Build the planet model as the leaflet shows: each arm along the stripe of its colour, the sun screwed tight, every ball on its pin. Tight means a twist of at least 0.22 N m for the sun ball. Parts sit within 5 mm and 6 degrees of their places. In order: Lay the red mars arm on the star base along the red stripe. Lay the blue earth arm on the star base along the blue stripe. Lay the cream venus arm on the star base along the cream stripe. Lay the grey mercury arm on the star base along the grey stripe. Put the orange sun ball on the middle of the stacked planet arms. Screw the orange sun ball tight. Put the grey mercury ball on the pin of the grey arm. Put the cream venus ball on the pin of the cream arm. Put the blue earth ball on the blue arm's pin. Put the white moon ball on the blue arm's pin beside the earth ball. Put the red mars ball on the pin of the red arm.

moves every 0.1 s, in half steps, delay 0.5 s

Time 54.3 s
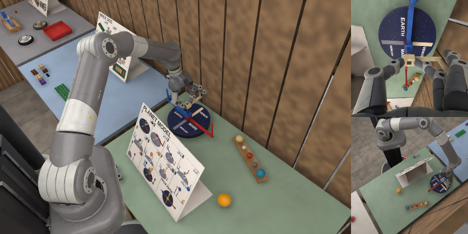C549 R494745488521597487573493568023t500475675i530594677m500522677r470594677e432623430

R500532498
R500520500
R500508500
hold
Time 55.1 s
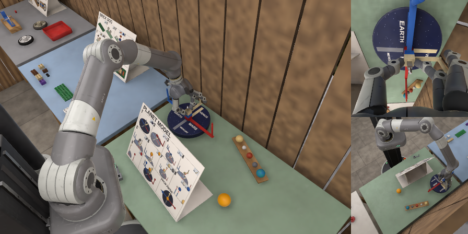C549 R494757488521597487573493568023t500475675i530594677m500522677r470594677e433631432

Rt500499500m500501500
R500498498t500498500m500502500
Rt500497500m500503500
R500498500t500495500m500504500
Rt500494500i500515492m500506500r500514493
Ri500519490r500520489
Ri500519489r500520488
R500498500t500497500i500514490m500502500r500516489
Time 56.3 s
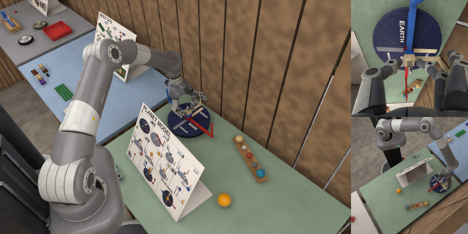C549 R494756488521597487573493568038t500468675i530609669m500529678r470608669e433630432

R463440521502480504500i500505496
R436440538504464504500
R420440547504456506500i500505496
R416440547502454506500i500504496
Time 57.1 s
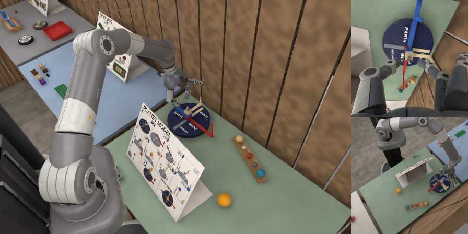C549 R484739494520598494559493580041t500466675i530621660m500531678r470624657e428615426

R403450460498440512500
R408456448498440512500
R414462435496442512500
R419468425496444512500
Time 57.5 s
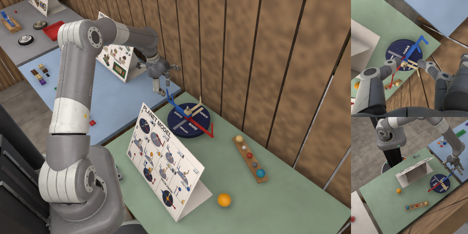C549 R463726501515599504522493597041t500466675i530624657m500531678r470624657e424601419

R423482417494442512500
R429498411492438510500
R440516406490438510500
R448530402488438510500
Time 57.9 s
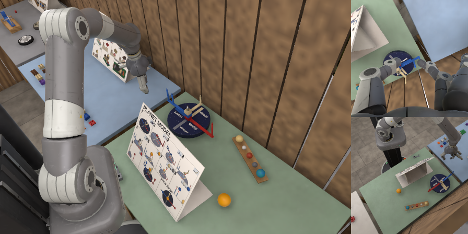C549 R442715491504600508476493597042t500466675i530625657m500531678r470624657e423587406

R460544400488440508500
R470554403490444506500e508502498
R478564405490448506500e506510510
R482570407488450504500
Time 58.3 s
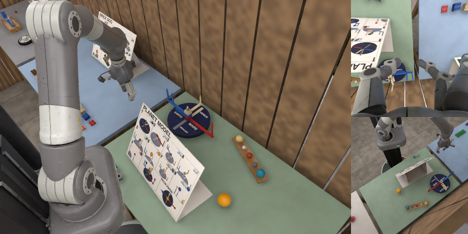C549 R425712473495600504435494576042t500466675i530625657m500531678r470624657e426578395

R488572409490452502500
R492574410490452502500
R492574410490454500500
R491574412492454500500
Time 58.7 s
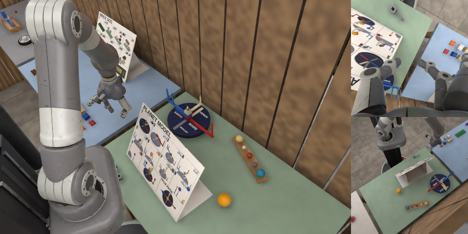C549 R416723451491599493408494540042t500466675i530625657m500531678r470624657e427578394

R491574414492454500500
R491572420492458498500
R492562442494470498500
R495550464498482498500
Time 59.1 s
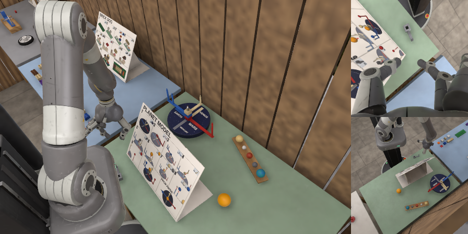C549 R414739430494598482400495503042t500466675i530625657m500531678r470624657e428584401

R501534484500492498500
R500522494500498500500
hold
hold
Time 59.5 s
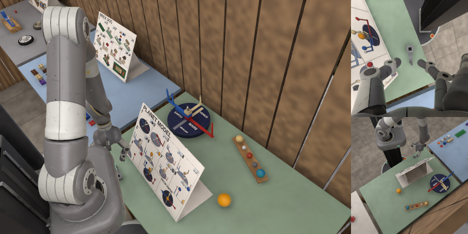C549 R412755412502597476405495471042t500466675i530625657m500531678r470624657e422593412

hold
R500500500
hold
hold
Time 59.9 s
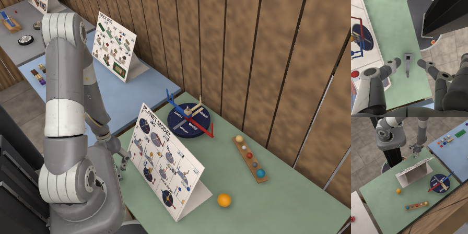C549 R412762409504597475406495465042t500466675i530625657m500531678r470624657e419598416

hold
R500514500
R502530500
R502542500
R502544500
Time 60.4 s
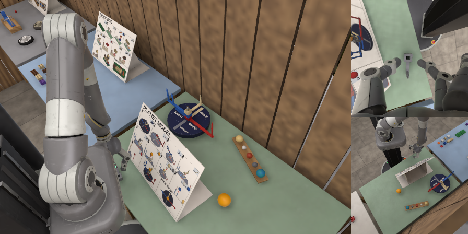C549 R412762409504597475406495465042t500466675i530625657m500531678r470624657e419597416

R500536500
R500522500
R500510500
hold
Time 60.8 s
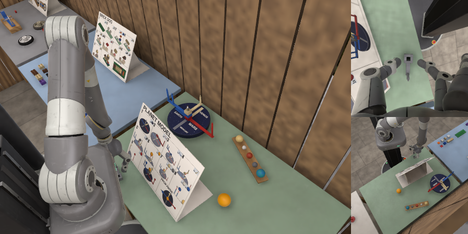C549 R412768409504597475406495465042t500466675i530625657m500531678r470624657e418603420

hold
Rt500503500m500497500
Rt500511500m500489500
hold
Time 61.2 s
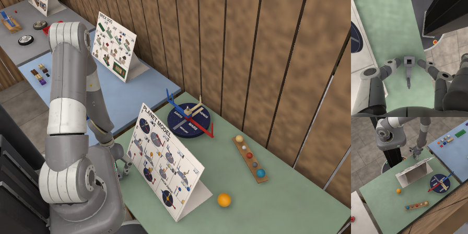C549 R412774409504597475406495465041t500466675i530625657m500531678r470624657e416608423

Rt500501500m500499500
Rt500505499i500497502m500493498r500498502
Rt500511496i500494505m500482493r500494505
Rt500519493i500493506m500472488r500493506
Ri500492506m500474489r500492506
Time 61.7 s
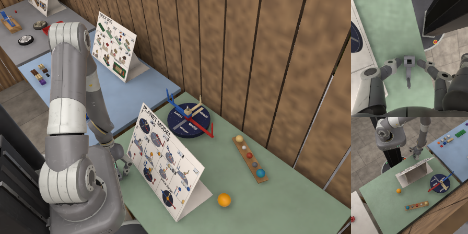C549 R412774409504597475406495465031t500471676i530625657m500525678r470624657e416608423

Rt500518493i500492506r500492506
Rt500518494i500492506r500492506
Ri500492505r500492505
Ri500492505r500492505
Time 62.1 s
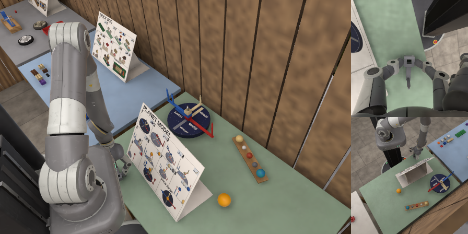C549 R412774409504597475406495465023t500475675i530621660m500521677r470621660e416608423

Ri500492505m500474489r500492505
R500498500500502500500i500492505r500492505
R498486504500506500500i500492504r500492505
R494474512500512500500i500492504r500493503
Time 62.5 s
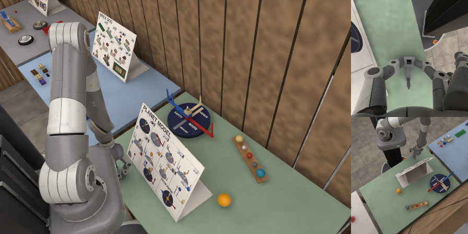C549 R412774409504597475406495465022t500476675i530612667m500521677r470612667e416608423

R481458533500534500500e525466477
R466446555500558500500
R457436572500574500500i500498501r500498501
R455432578500584500500
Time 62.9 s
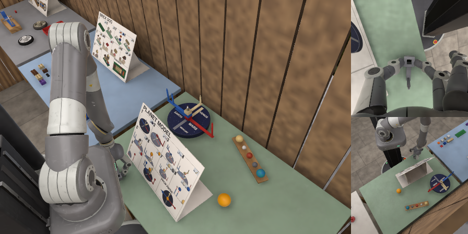C549 R412773410503597475406495466022t500476675i530602673m500521677r470602673e417607423

R463434581500586502500
R475440583500584502500
R495446586500586502500
R511452584500586502500
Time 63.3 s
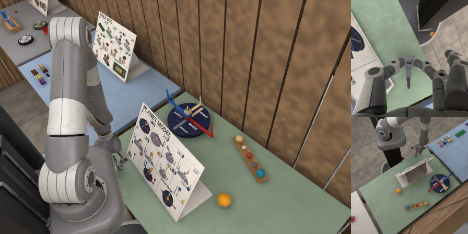C549 R406763419496597476400496498022t500476675i530596676m500521677r470596675e423598416

R527458585500584502500e507482482
R539462588502584500500
R551466588502584500500
R561468588502582500500
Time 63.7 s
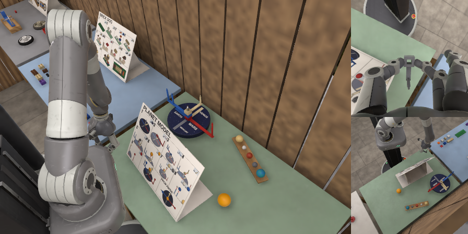C549 R399749437483597484419496559022t500476675i530595676m500521677r470595676e426591410

R571472589502582500500
R573476585502582500500
R577480579500582500500
R583482573500584500500
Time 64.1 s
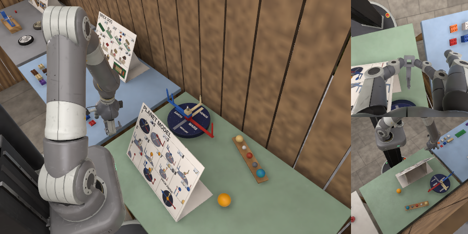C549 R405740457476597498473495596022t500476675i530595676m500521677r470595676e426588407

R588486563502584498500
R590488554502584498500e467516519
R592492542502584498500
R597496532502584498500
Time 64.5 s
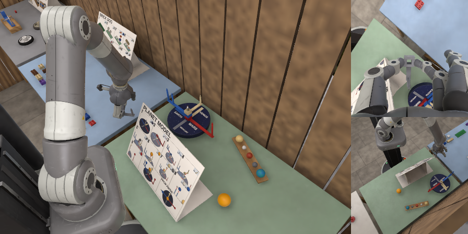C549 R421734476480597513536496593022t500476675i530595676m500521677r470595676e425589408

R603502516500584498500
R606506502500584498500
R608510490500584496500
R611514480500584496500
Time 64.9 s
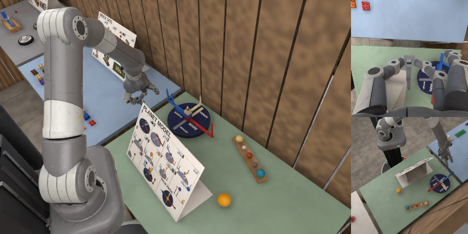C549 R441731490491597522585496552022t500476675i530595676m500521677r470595676e419593412

R611516476500582498500
R607518476500578498500
R583524481500560498500
R555530488500540498500
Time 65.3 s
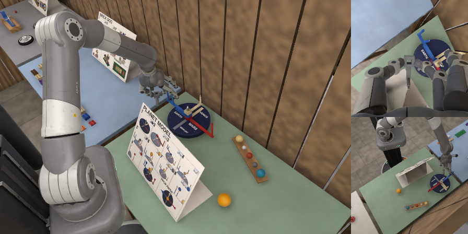C549 R464731493506597523599496489022t500476675i530595676m500521677r470595676e414601418

R528528493500520498500
R508520496
R500510500
hold
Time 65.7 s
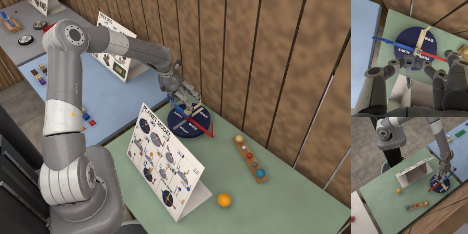C549 R488735488518597514575495434022t500476675i530595676m500521677r470595676e414613426

hold
hold
hold
hold
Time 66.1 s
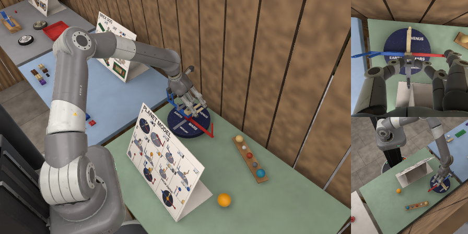C549 R493740487520597511566495425022t500476675i530595676m500521677r470595676e415618428

hold
R500506498
R500514496502500502500
R500520498e504512504
R500520500
R498522500
R500522498
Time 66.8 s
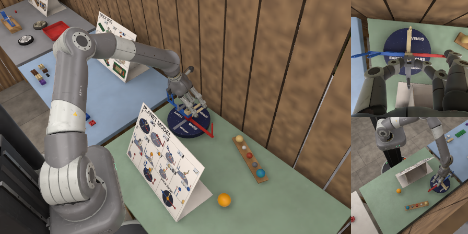C549 R493741487521597512566495425022t500476675i530595676m500521677r470595676e415618429

R502524498
R502524500
R500522500
R498518498
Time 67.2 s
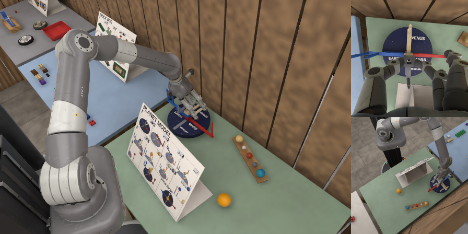C549 R493745487520597512566496425022t500476675i530595676m500521677r470595676e416621430

R498510498
hold
hold
R500500500t500509497m500487496
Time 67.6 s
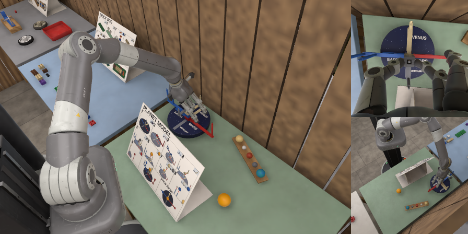C549 R493750487520597512566496425022t500476675i530595676m500521677r470595676e417624431

R500498500t500501500m500499500
Rt500498500m500501500
R500498500t500497500m500502500
Rt500496500m500503500
Rt500494500i500508496m500506500r500508496
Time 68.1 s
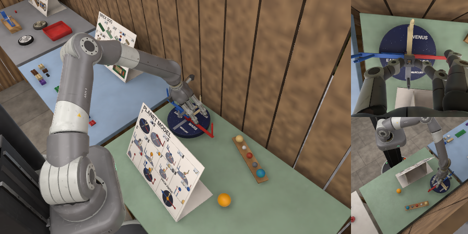C549 R493752487520597512566496425022t500476675i530595676m500521677r470595676e417624431

Ri500518490m500506500r500517491
Ri500520488r500517490
R500496500t500496500i500518488m500505500r500516489
R500486500t500489500i500513490m500512500r500514489
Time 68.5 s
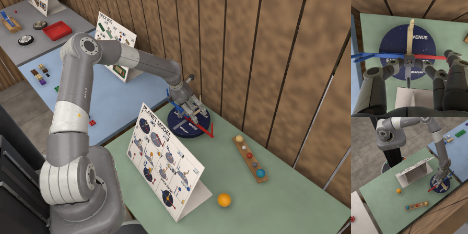C549 R493752487520597512566496425028t500473675i530595676m500524677r470595676e417624431

R500470498t500488500i500509493m500513500r500511491
R498444494498506502500i500506495
R498422488498512502500r500504497
R507416468496520504500
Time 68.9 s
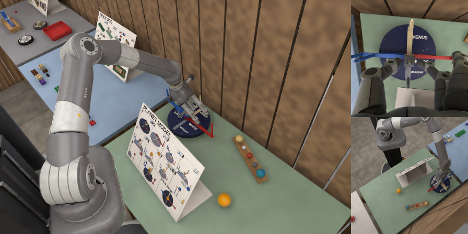C549 R493752487520597512566496425039t500468676i530614665m500530677r470612667e417624431

R518428443496526506500
R535458419496528506500m500500501
R546490402494526506500
R550510396496526506500e528490495
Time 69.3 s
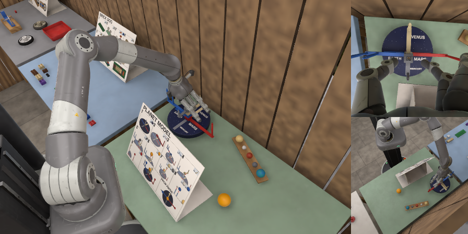C549 R493740485520597511563496422062t500457676i530624658m500542677r470623658e414617428

R552516398496524504500
R550522398496522504500
R550526396496522506500
R550528398498522506500
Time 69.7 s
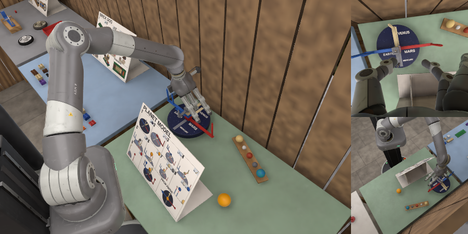C549 R499731469517598505547496412063t500456675i530624657m500543678r470624657e415609424

R550528400498522504500
R548528400498522504500
R548530400498522504500
R548530400498522504500
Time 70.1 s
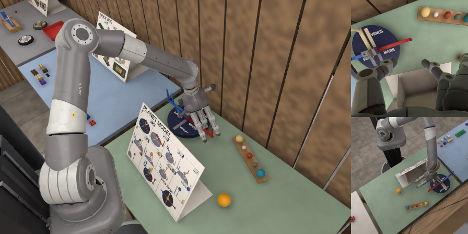C549 R510735446514599500530495405063t500456675i530624657m500542678r470624657e425608423

R546530398498522504500e568518491
R544528398500522504500e571520487
R542528396500522506500e573522481
R536528393500524506500
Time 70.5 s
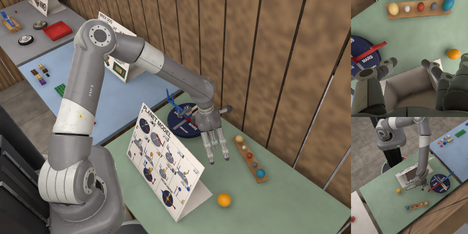C549 R521742424510599497514495401063t500456675i530624657m500542678r470624657e439609421

R526526393500524504500
R500518400500524504500
R475514411500524506500
R464518439500520504500
